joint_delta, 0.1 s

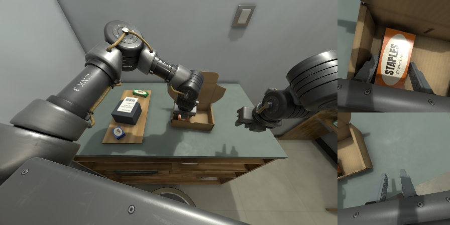R joints 123 30 -113 138 -71 -6 15, 460 -212 146, 37 0 -93, 0 -100 0, 27. L joints 104 0 -117 100 -66 -11 15, 545 37 27, 36 4 -93, 10 -99 0, 63. Torso joints 719. Base. Head 14 49. Camera 125 19 532, 63 16 -76, 25 -97 0

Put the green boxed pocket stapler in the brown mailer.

L501503500503500499501500 B500500500 E499500
